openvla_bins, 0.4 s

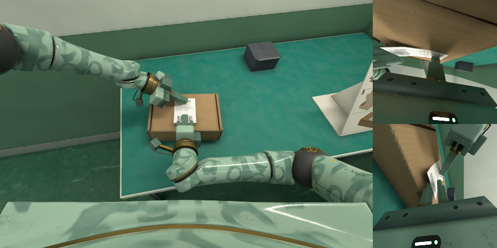R -5 -12 580, -1 -62 78, 0 -78 -62, 13. L -10 -87 624, 80 29 53, -2 -86 50, 0. Base. Camera 595, 0 -49 -87

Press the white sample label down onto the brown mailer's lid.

130 143 111 128 116 106 30 128 127 127 128 128 128 0 128 128 128
